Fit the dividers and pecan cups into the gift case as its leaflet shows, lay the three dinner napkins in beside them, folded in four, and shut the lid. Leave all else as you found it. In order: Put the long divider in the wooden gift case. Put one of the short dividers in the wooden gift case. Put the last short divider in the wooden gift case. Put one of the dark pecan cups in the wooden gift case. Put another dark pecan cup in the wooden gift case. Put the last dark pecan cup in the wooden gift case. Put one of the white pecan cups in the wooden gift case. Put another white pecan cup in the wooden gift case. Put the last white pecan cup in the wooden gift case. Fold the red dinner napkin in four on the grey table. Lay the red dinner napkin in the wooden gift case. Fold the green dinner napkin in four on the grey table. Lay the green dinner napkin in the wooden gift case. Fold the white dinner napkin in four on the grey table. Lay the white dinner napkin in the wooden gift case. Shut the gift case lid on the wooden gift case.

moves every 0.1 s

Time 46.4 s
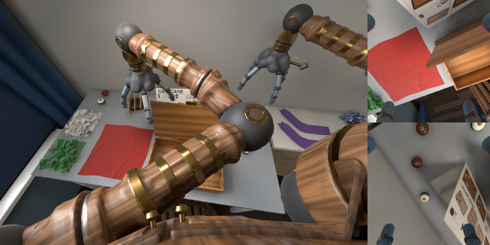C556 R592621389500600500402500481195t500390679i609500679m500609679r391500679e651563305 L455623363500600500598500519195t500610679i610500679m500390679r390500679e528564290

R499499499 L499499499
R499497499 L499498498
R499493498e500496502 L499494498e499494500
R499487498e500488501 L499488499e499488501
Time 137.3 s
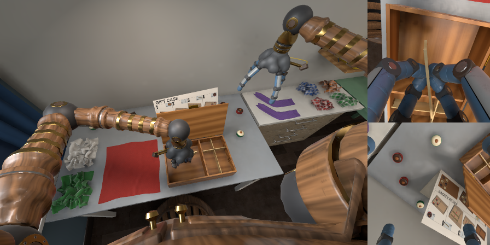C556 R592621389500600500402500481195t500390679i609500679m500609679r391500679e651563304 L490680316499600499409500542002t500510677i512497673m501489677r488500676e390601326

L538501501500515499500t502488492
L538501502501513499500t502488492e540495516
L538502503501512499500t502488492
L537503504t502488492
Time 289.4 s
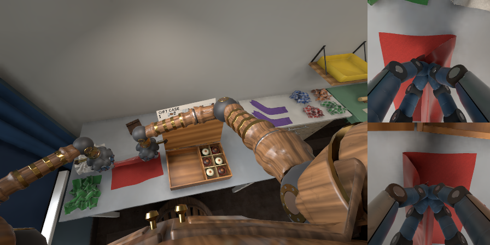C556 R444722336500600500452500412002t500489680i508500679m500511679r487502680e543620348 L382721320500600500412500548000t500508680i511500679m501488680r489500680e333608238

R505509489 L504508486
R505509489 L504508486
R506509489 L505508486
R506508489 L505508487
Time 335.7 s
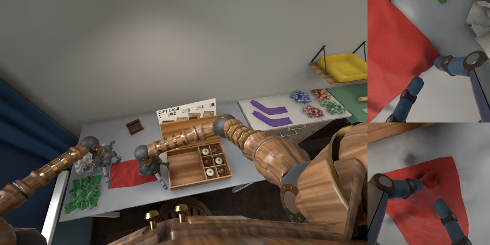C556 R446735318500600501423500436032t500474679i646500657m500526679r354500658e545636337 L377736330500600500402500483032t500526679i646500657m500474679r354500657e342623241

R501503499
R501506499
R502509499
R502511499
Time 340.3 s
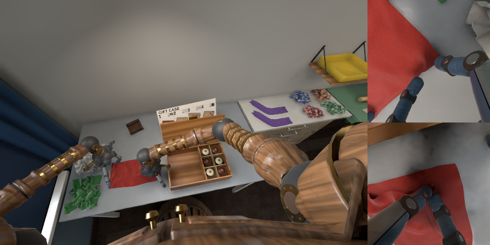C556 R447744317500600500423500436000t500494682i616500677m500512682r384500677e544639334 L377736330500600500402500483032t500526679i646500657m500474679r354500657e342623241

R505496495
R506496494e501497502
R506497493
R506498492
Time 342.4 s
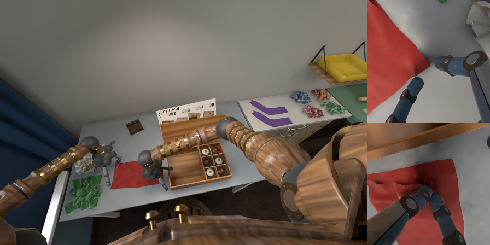C556 R450737312500600501423501436000t500494682i616500677m500512682r384500677e548638335 L377737330500600500402500483032t500526679i646500657m500474679r354500657e342624241

R496482504503500496500
R497481503506500493500
R498482501508500491500
R499484498509500490500
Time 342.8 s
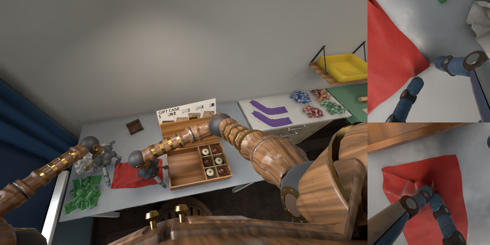C556 R449729314511599510424515437000t500494682i616500677m500512682r384500677e539634337 L377737330500600500402500483032t500526679i646500657m500474679r354500657e342624241

R501488496508500490500
R504495492505500494500e481496500
R508501489
R510506487
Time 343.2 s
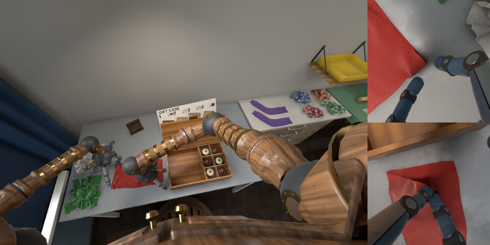C556 R452727311518597516425524438000t500494682i616500677m500511682r384500677e532633337 L377736330500600500402500483032t500526679i646500657m500474679r354500657e343623241

R510509486
R509512487
R508513489
R507515490
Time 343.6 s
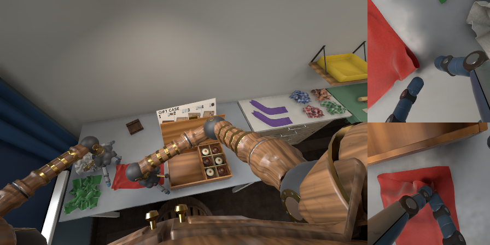C556 R455733305519597516426525438000t500494682i616500677m500511682r384500677e533636335 L377736330500600500402500483032t500526679i646500657m500474679r354500657e342623241

R506516492
R505516494
R505515495
R503512496
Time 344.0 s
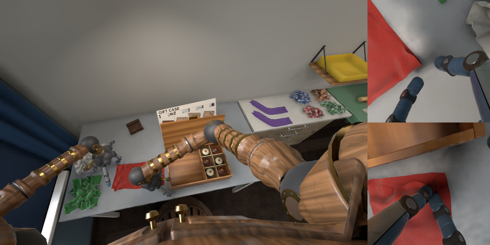C556 R457740303519597516426525438000t500494682i616500677m500511682r384500677e534639332 L377736330500600500402500483032t500526679i646500657m500474679r354500657e342623241

R502509497
R501506499
R501503499
R501501499
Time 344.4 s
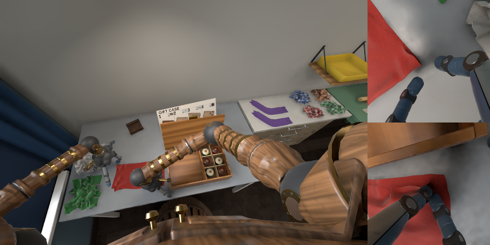C556 R457743303519597516426525438000t500494682i616500677m500511682r384500677e533640331 L377736330500600500402500483032t500526679i646500657m500474679r354500657e342623241

hold
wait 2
Rt500509494i508500496m500485490r492500496
Rt500496498i517500491m500499495r479500489
Rt500492496i525500485m500508497r476500486
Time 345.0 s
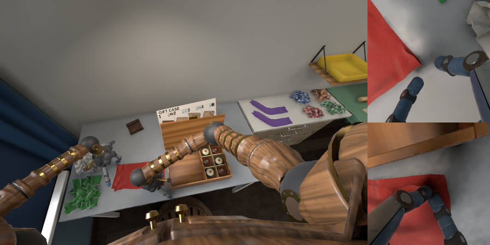C556 R457743303519597516426524438000t500492680i628500671m500512679r369500669e534640331 L377736330500600500402500483032t500526679i646500657m500474679r354500657e342623241

Rt500484499i517500489m500510498r479500485
Rt500487499i513500489r492500493
Rt500494500m500505501r494500495
Rm500501501
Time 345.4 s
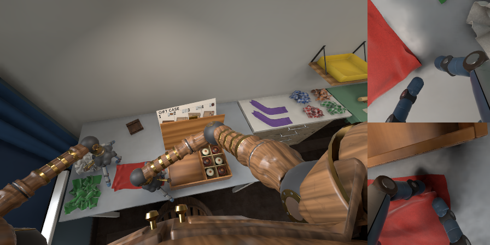C556 R457743303519597516426524438023t500479679i644500658m500521679r355500659e534640331 L377736330500600500402500483032t500526679i646500657m500474679r354500657e342623241

hold
hold
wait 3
R500496499
R499493499
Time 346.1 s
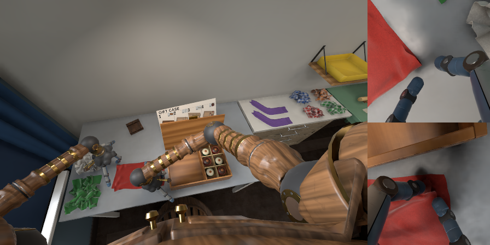C556 R456742303519597516426524438022t500479679i646500657m500521679r354500658e533640331 L377736330500600500402500483032t500526679i646500657m500474679r354500657e342623241

R497488498e495494504
R496485498
R498489498
R500496498
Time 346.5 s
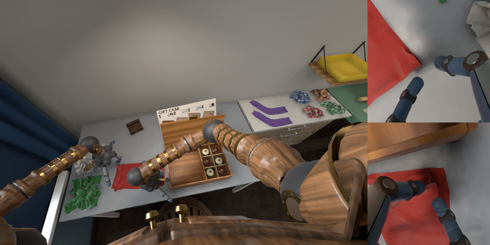C556 R455738302519597516426524438022t500479679i646500657m500521679r354500658e532638332 L377736330500600500402500483032t500526679i646500657m500474679r354500657e342624241

hold
hold
R500498499500500501500 L503496501500501500500
R498495498499500502500 L505494502500504500500
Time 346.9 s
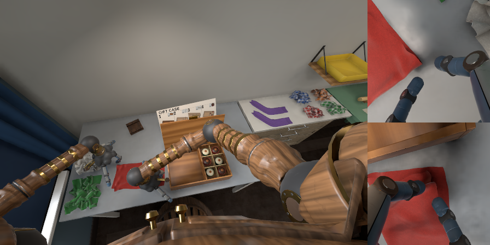C556 R454737302518597516425524438022t500479679i646500657m500521679r354500658e532638332 L377736331500600500401500483032t500526679i646500657m500474679r354500657e342623242

R496490497497500504500 L509490505500508500500
R494486497495500506500 L513487507500511500500
R492483496494500507500 L516484509500514500500
R491482496493500508500 L517482510500516500500
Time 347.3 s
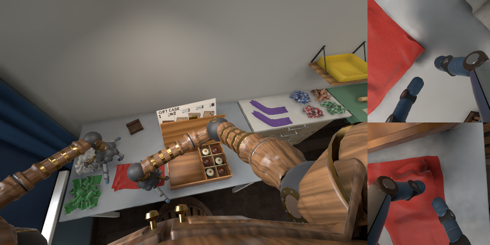C556 R451732301510599509424514437022t500479679i646500657m500521679r354500658e537638334 L382731334500600500400500500032t500526679i646500657m500474679r354500657e341620247

R490483495493499508500 L516484509500517500500
R490484494494498507500 L517487508500517500500
R489486493496495505500 L515489507500516500500
R489489493498491502500 L514492506500516500500
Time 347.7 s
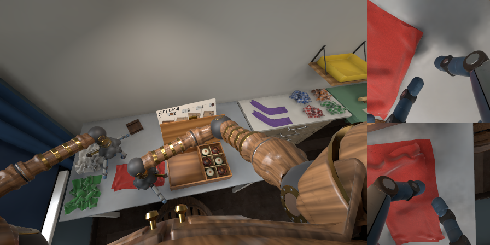C556 R445724297500600500427500431022t500479679i646500657m500521679r354500658e540637335 L389725338500600500404500529032t500526679i646500657m500474679r354500657e339615255

R488491491500489500500 L514494506500517500500
R488492492500490500500 L514495505500517500500
R489492492500491500500 L513496504500515500500
R491493493500492500500 L511496503500512500500
